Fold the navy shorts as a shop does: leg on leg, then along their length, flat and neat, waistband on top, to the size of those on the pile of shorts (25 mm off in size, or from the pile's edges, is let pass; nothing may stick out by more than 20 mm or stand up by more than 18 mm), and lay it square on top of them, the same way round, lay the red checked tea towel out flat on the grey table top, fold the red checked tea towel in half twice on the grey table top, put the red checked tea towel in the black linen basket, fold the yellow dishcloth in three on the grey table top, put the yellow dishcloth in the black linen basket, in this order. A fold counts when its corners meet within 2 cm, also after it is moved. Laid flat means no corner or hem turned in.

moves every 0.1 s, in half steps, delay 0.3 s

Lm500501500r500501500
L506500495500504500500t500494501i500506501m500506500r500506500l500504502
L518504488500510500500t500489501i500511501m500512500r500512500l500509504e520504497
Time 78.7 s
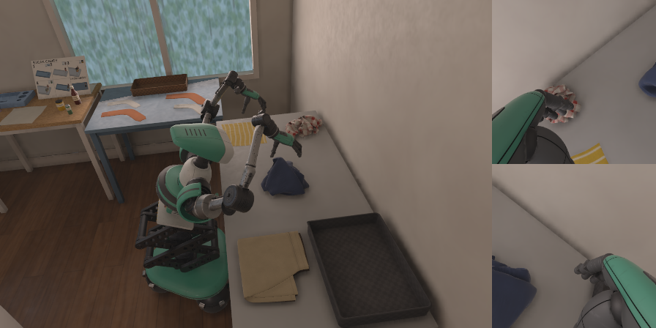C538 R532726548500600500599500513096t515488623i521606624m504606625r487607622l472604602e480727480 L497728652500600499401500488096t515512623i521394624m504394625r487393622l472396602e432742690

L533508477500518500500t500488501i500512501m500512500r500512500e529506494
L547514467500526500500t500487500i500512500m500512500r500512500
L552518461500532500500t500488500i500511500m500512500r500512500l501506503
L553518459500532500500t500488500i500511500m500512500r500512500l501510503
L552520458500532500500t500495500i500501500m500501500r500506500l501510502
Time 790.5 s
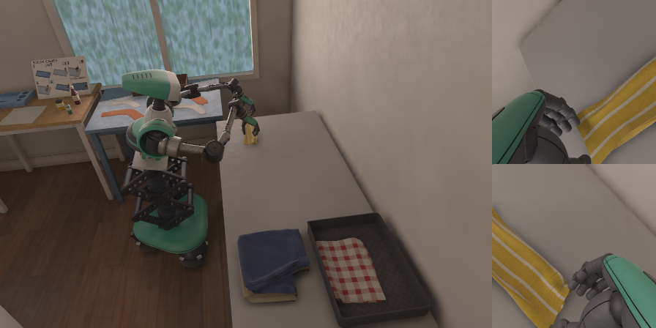C538 R488777670483598496596518523040t515519624i521574625m504574625r487575621l473577610e445749589 L484776728483599500402483498040t515480624i521426625m504426625r487425622l472423610e395748765

L488500499500498503500t500508500i500492500m500492500r500492500l500492500
L481500499500498507500
L478502499499498509500
L477504498500496510500
L477504498500496510500
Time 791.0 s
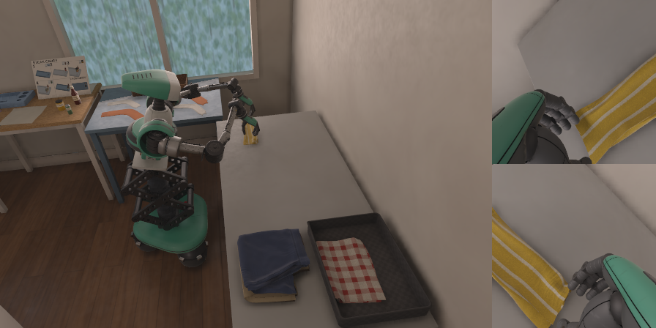C538 R488777670482598496596518523040t515519624i521574625m504574625r487575621l473577610e445749589 L483776728481598499402481497049t515485624i521421625m504420625r487420622l472418610e395747765

L478506497500496510500
L478510497499496512500
L482514497501496513500
L486518500501496513500
L491520499500496507500
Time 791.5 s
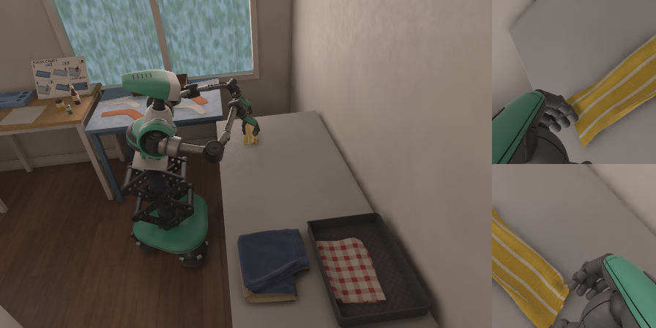C538 R488777670483598496596518523040t515519624i521574625m504574625r487575621l473577610e445749589 L476777728473596498404473494055t515488624i521418625m504418625r487417622l472415610e394747766

L494524498
L496524499
L497524500
L497520500
L497514500
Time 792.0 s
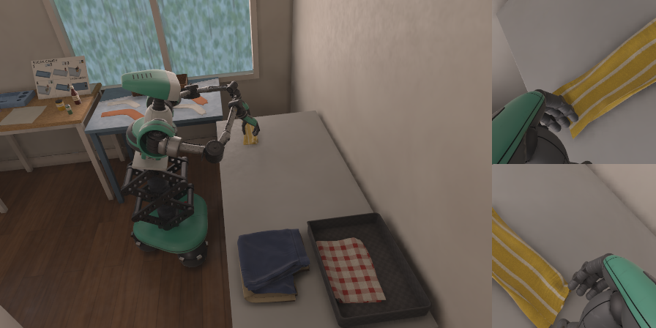C538 R488777670483598496596518523040t515519624i521574625m504574625r487575621l473577610e445749589 L473784727466594497406466491055t515488624i521418625m504418625r487417622l472415610e393749766

hold
hold
hold
L498500499
L496500499
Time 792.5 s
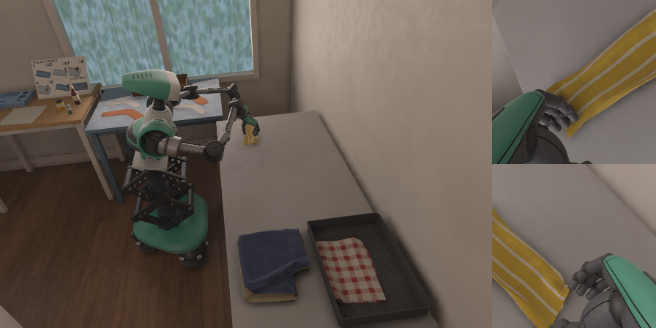C538 R488777670483598496596518523040t515519624i521574625m504574625r487575621l473577610e445749589 L473787727466594497406466491055t515488624i521418625m504418625r487417622l472415610e393750766

L493500500
L491498499
L490498498
L490498498
L488498499e493490507
Re502492497 L488500499
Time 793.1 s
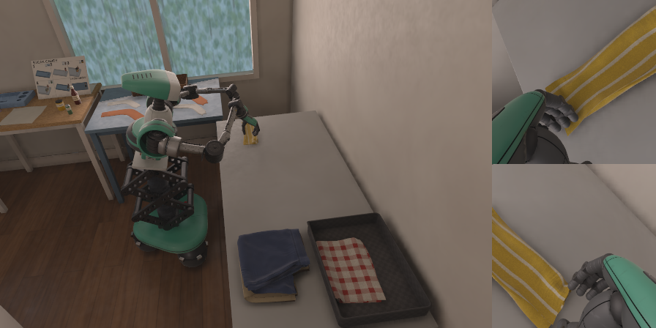C538 R488777670483598496596518523040t515519624i521574625m504574625r487575621l473577610e445749589 L471787727466594497406466491055t515488624i521418625m504418625r487417622l472415610e392750766

L490498500
R500498500 L491500499
L491500499497500500500
hold
L497498500500502500500
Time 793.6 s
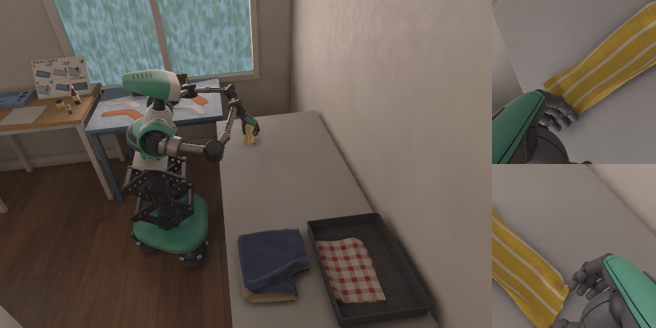C538 R488777670483598496596518523040t515519624i521574625m504574625r487575621l473577610e445748589 L469787727466594497406466491055t515488624i521418625m504418625r487417622l472415610e389748768

hold
hold
hold
R500496497501494496500t500497500i500503500m500503500r500503500l500503500 L498490499500504497500
R499494494502488494500 L496482499500508493500
R497492490503480492500 L493470500499514487500
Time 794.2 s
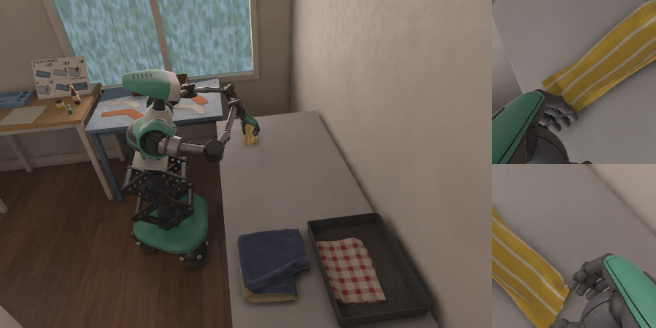C538 R488777670483598496596518523040t515519624i521574625m504574625r487575621l473577610e445748589 L468787727466594497406466492055t515488624i521418625m504418625r487417622l472415610e388748768

R496490488504474488500t500498500i500502500m500502500r500502500l500502500 L493464500499518484500
R498492486504472488500t500494500i500505500m500505500r500505500l500505500 L494470501499520484500
R499496487505472489500 L496480502499522484500
R500498490506474492500 L499486504496524485500
R500498490506476492500 L501490508494526488500
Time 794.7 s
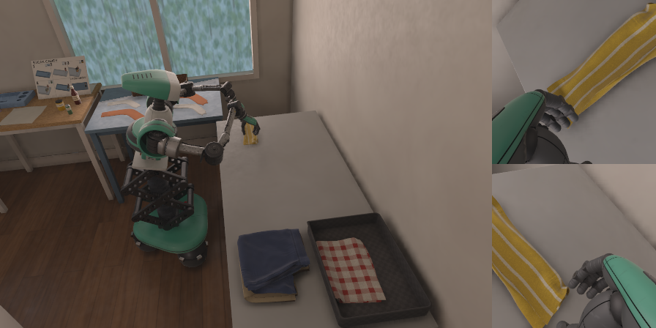C538 R488775668491600496592510539047t515516624i521578625m504578625r487579621l472580610e444749582 L467780727475597500403475503055t515488624i521418625m504418625r487417622l472415610e383745771

R500498490506478492500 L505494511492528487500
R500500490507478493500 L508496513492528487500
R501500491507478493500 L510494517492528487500
R501502491506478495500 L512494518492526487500
R501500491506478495500 L513498519492526487500
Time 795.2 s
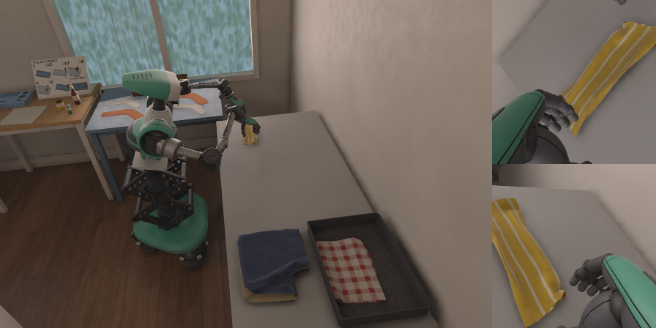C538 R488775666499600501581500559056t514511624i521582625m504582625r487582621l472584610e442752573 L468778729488599500404489527055t515488624i521418625m504418625r487417622l472415610e376743773

R501500491507476493500 L517498522495528487500
R502502490506476492500 L517498522495528487500
R501502491507478493500 L515496520492528487500
R501502491507478493500 L515498520492528487500
R501502491506478495500 L516498519492528487500
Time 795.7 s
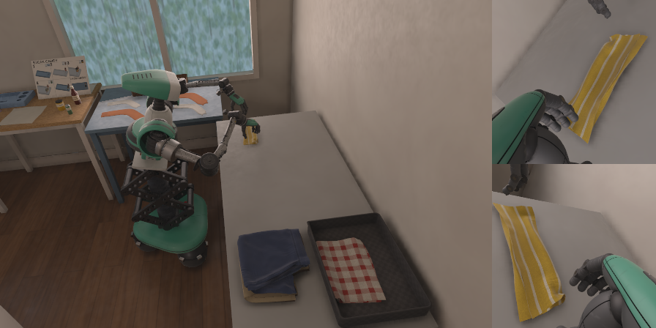C538 R489775664504600507568493573056t514511624i521582625m504582625r487582621l472584610e439754568 L471777733499600496412501548055t515488624i521418625m504418625r487417622l472415610e373742774

R502502490506478495500 L516500519494528488500
R502502490507476493500e489502480 L515500518494528488500
R504504488509474494500 L514502515491530491500
R502504487511472498500 L514502515490530493500
R502508487513472499500 L515504513489528495500
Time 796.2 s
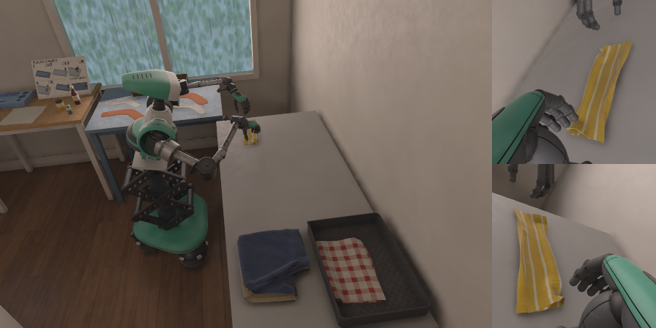C538 R490776662507599514550484585056t514511624i521582625m504582625r487582621l472584610e437756563 L476776738509599489429515568055t515488624i521418625m504418625r487417622l472415610e375744773

R505508486512472496500 L515508513489528495500
R505510486512472496500 L515510513489528495500
R504510488512472496500 L515510513489528495500
R505514486511472498500 L515510513488530496500
R505514486511470498500 L515512513489530495500
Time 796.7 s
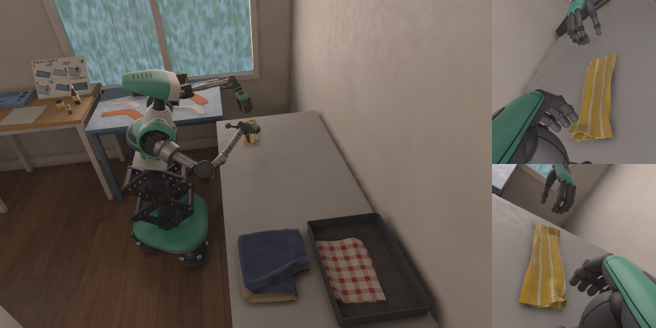C538 R491778659505596527524473593056t515511624i521582625m504582625r487582621l472584610e434760560 L480778742511596475453527584055t515488624i521418625m504418625r487417622l472415610e386751768

R505516486511470498500 L516514512491528496500
R505514486512472496500 L515514513491528496500
R502512490510478497500 L512510511492524497500
R501508491507484497500 L508508506494516498500
R500504497503490500500 L503504502498508499500
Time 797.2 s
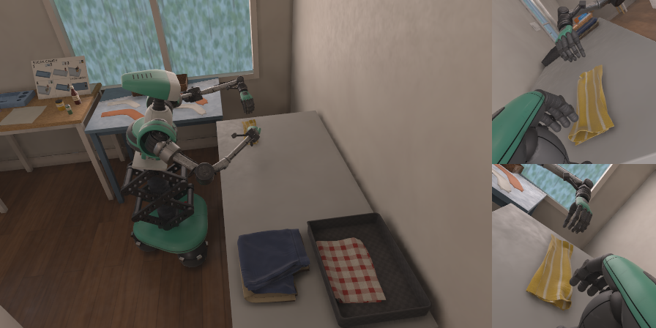C538 R491781656498592538498462592056t515511624i521582625m504582625r487582621l472584610e433764564 L484781745508592462478539590055t515488624i521418625m504418625r487417622l472415610e403752758

hold
hold
hold
L499496492
L497492480
